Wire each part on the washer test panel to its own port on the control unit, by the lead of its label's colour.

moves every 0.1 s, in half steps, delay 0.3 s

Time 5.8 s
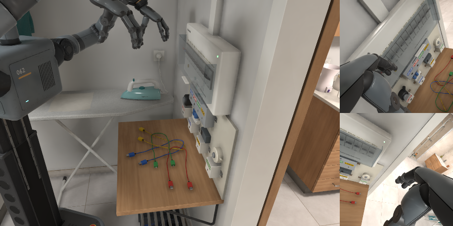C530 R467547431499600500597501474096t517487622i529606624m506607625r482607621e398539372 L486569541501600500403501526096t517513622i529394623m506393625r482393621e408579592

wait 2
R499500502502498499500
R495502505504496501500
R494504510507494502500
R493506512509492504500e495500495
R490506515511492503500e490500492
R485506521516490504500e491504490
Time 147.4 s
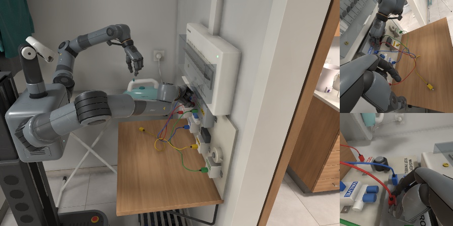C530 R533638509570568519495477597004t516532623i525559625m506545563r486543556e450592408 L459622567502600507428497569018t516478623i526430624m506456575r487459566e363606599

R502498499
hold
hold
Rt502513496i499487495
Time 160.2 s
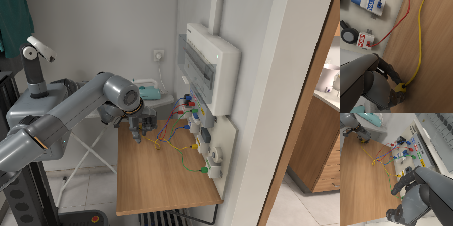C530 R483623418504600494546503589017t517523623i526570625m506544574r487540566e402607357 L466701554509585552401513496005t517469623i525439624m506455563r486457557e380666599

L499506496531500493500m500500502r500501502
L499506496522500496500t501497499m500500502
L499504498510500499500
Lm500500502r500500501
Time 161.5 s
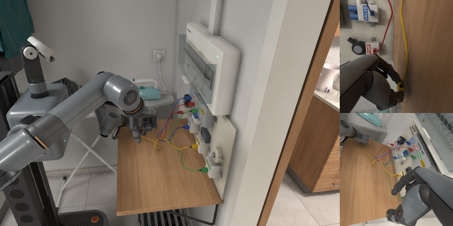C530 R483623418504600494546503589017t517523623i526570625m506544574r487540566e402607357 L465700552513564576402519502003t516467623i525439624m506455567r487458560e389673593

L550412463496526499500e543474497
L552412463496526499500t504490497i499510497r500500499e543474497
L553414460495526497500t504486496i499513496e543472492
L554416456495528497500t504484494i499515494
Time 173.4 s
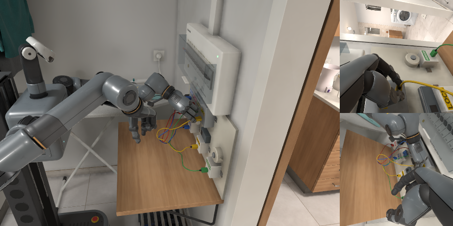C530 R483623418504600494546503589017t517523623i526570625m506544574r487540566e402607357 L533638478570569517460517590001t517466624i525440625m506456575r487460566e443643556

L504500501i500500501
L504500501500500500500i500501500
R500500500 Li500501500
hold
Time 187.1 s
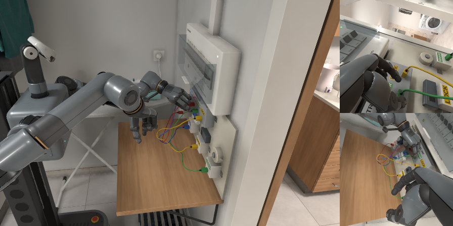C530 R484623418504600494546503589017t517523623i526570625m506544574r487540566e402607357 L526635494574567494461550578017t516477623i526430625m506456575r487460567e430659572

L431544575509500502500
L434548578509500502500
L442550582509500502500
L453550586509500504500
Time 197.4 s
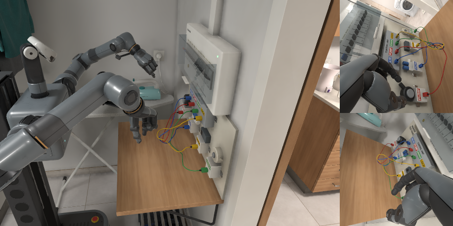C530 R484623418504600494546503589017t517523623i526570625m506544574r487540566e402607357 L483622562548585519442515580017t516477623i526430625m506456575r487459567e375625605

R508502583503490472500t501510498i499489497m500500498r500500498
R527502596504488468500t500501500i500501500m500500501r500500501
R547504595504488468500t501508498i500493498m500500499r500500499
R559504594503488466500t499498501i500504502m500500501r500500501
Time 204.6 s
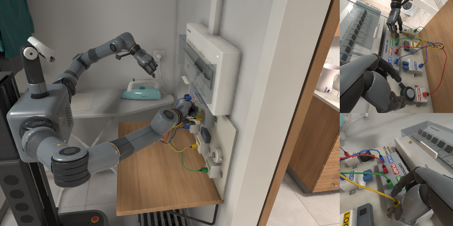C530 R533640476565567535512446583012t517526623i525567625m506544575r487540567e440618373 L483622562549585519442515580017t516477623i526430625m506456575r487459567e376625605

R500494500489498497500t500504500i500496500
Ri500496500
Rt499500500i500499500
Rt500507498i499493498m500500498r500500499
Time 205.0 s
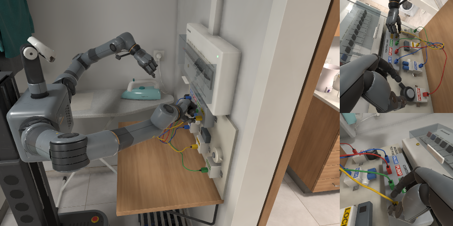C530 R532639477567568528508456590005t517531623i525563625m506544575r487540567e440608376 L483622562549585519442515580017t516477623i526430625m506456575r487459567e376625605

R501500502t500501500i500498500m500500499r500500501
R504500501t501508498i499492498m500500499r500500499
R508502500t502516495i499486494m500500497r500500497 L499500502
R512502499t503523490i498479489r500500497
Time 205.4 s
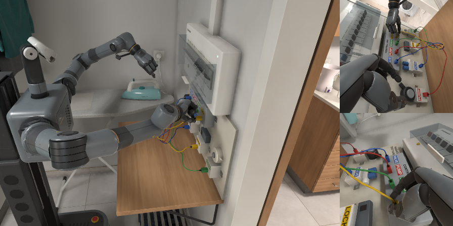C530 R533639476567569528508456590000t517535623i524557624m506544574r487540566e439607377 L483622562548585519442515580017t516477623i526430625m506456575r487459567e376625605

R516504498t499497501i500504501m500500502r500500501
R522504498i500505502
R524504497t499495502
R522506498i501505502
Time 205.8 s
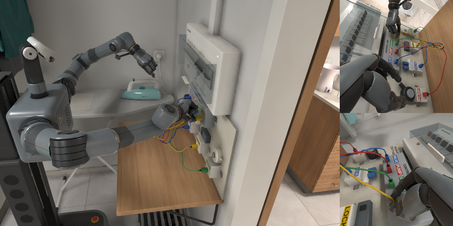C530 R533639476567569528507456590000t517538622i524555624m506544571r487540564e440607377 L482621562549585519442515580017t516477623i526430625m506456575r487459567e375625605

Rt498496501i501506502
Rt497496501i501508502
Ri501509503
Ri501510503
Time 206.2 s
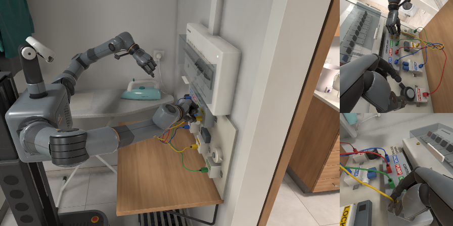C530 R534639476567569529507456590000t518535624i524554624m506544575r487540566e441606378 L482621562549585519442515580017t516477623i526430625m506456575r487459567e375625605

R526506495t496497501
R529508494498500501500i501511503
R533508493t496497500i501512503
R536510494t496497500i501513503
R538510494500502500500i501514504
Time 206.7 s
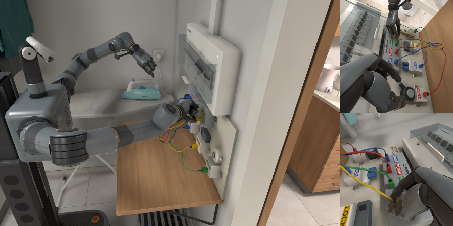C530 R534639476567569529507456590000t518534624i524554624m506544575r487540566e441606379 L482621562549585519442515580017t516477623i526430625m506456575r487459567e375625605

Rt495497500i501515504
Ri501516504
hold
Rt495498500i501517504
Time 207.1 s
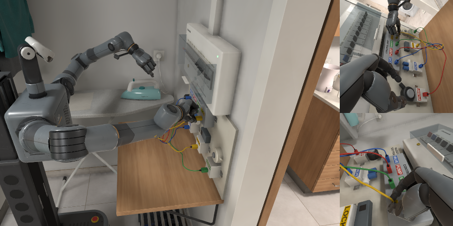C530 R534639476566569530505456590000t518534624i524554623m506544575r487540566e441603380 L481621562549585519442515580017t516477623i526430625m506456575r487459567e375625605

R528508496i502518504
R516506498t499502500
R506502500t502503500i502518504
R495500504t503503500
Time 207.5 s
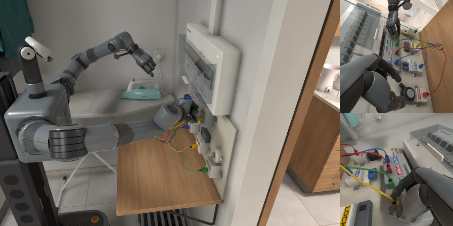C530 R534639476566569530505456590002t514531624i524555624m506544575r487540566e441603380 L481621562549585520442515580017t516477623i526430625m506456575r487459567e375625605

R489500507t503502500i500503501
Rt503502500i499489498
R494496500t503503499i499487497
R499500496i499490497 L499498498
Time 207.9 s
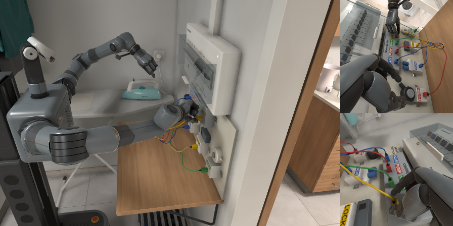C530 R534639476566569529506457590009t514532624i526572628m506544575r487540566e440604378 L483622562548585519442515580017t516477623i526430625m506456575r487459567e376625605

hold
Rt500501500i500498500
Rt499500500i500499500 L500500500
hold
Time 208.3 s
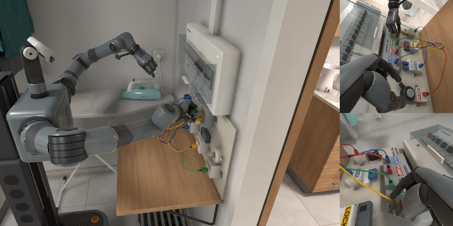C530 R533639476566569529506457590001t517534624i525560625m506544575r487540566e439605378 L483622562549585519442515580017t516477623i526430625m506456575r487459567e375625605

R498498501
hold
hold
Rt500496500i500504500
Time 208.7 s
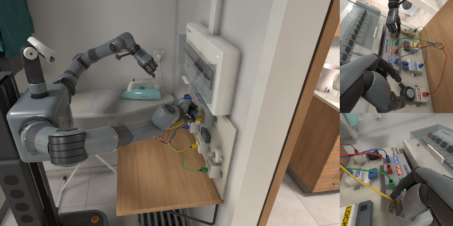C530 R533639476566569529506457590000t517535623i525558625m506544575r487540566e439605377 L483622562548585519442515580017t516477623i526430625m506456575r487459567e376625605

Rt500490500i501509500
Rt500488500i501511500
hold
hold
hold
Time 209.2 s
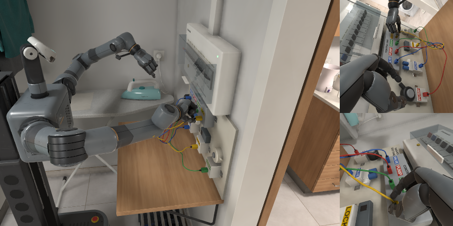C530 R533639476566569529506457590005t517532623i525562625m506544575r487540566e439605377 L483622562549585519442515580017t516477623i526430625m506456575r487459567e376625605

hold
hold
R499500502 L498500501
R500500500
R496496499 L500500500
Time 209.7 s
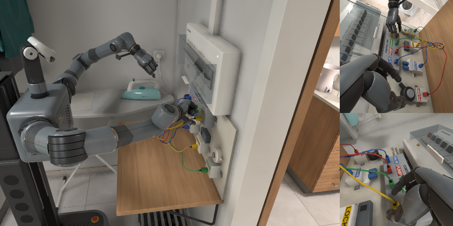C530 R533639476566569529506457590018t517523623i526570625m506544575r487540566e439605377 L483622562549585519442515580017t516477623i526430625m506456575r487459567e376625605

R480484495
R459470495498502499500
R438458494489508497500
R422454495481514497500
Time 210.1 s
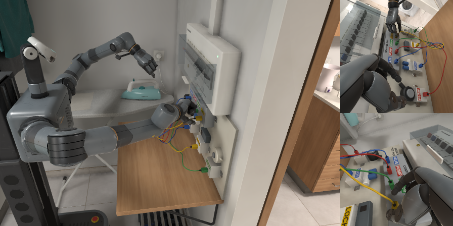C530 R532638476566569529506457590018t517522623i526570625m506544575r487540566e439604377 L483622562548585519442515580017t516477623i526430625m506456575r487459567e375625605

R406460499479518498500
R400470505477520498500
R408472513477518498500
R426470516479516498500
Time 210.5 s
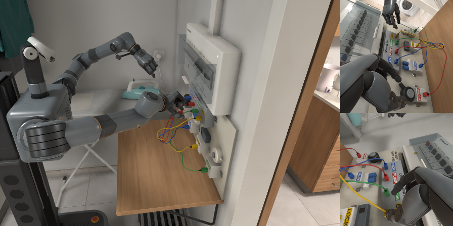C530 R517629474570570517512465593018t517522623i526570625m506544575r487540566e429596374 L483622562548585519442515580017t516477623i526430625m506456575r487459567e376625605

R458482514
R487494506
R500500500
hold
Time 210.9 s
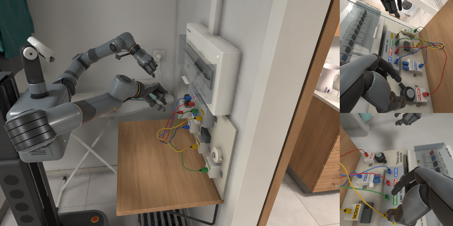C530 R499623476572569498523479595018t517522623i526570625m506544575r487540566e421589373 L483622562549585519442515580017t516477623i526430625m506456575r487459567e376625605

hold
hold
hold
R501500502
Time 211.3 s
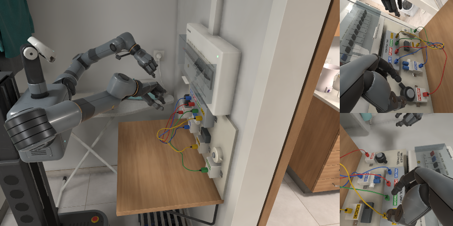C530 R499623476572570497524479595018t517522623i526570625m506544575r487540566e420589374 L483622562548585519442515580017t516477623i526430625m506456575r487459567e375625605

hold
hold
hold
hold
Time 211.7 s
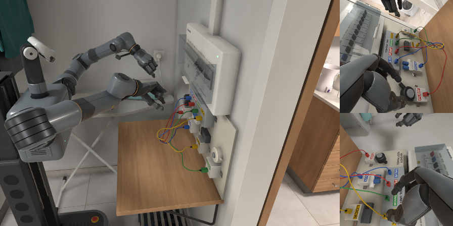C530 R499623477572570497524479595018t517522623i526570625m506544575r487540566e420588374 L483622562549585519442515580017t516477623i526430625m506456575r487459567e375625605

hold
hold
hold
hold
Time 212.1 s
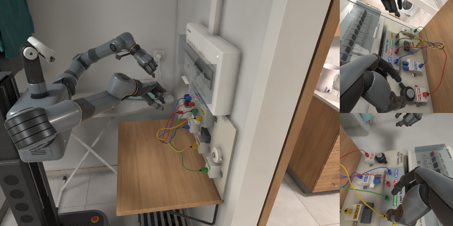C530 R499623477572570497524479595018t517522623i526570625m506544575r487540566e421588374 L483622562549585519442515580017t516477623i526430625m506456575r487459567e375625605

hold
hold
hold
